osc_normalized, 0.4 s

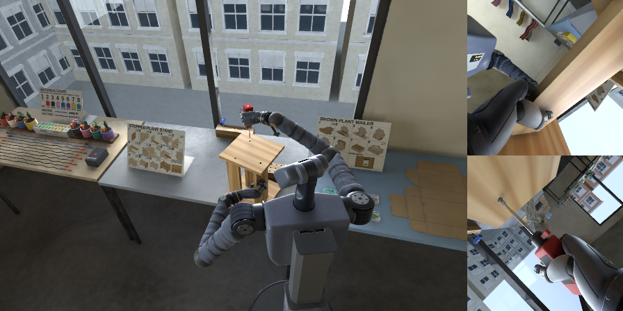R 687 159 1291, 98 20 -8, -22 93 -28, 0, tips 23 33 125, 21 47 113, 5 33 95, -8 32 94, -27 43 104. L 457 112 1002, 76 -60 24, 62 79 1, 11, tips 16 -33 124, 21 -59 126, 3 -60 125, -13 -59 121, -27 -59 108. Base. Camera -663 232 2225, 74 1 -67, -6 -100 -8

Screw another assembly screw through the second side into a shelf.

[0.000, -0.004, -0.008, 0.000, 0.000, 0.000, 1.00, 0.000, 0.000, 0.000, 0.000, 0.000, 0.000, 0.000, 0.000, 0.000, 0.000, 0.000, 0.000, 0.000, 0.000, 0.000, 0.000, 0.000, 0.000, 0.000, 0.000, 0.000, 1.00, 0.000, 0.000, 0.000, 0.000, 0.000, 0.000, 0.000, 0.000, 0.000, 0.000, 0.000, 0.000, 0.000, 0.000, 0.000, 0.000, 0.000, 0.000]
